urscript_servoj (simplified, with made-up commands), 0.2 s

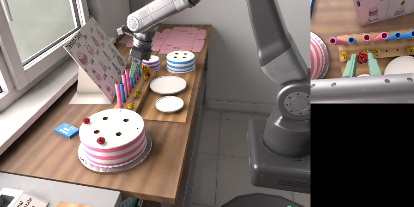R joints 12 36 82 6 43 -17, 618 -172 153, 34 0 -94, 1 -100 0, 23. Torso joints 404. Base. Camera 282 734 612, 23 -81 -53, -97 -24 -6
servoj([0.2171, 0.6310, 1.4234, 0.1110, 0.7460, -0.2942])
rq_move(201)
set_torso([0.404])
set_base([0.000, 0.000, 0.0000])

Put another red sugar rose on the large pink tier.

servoj([0.1116, 0.5854, 1.4715, 0.0625, 0.7378, -0.1603])
rq_move(208)
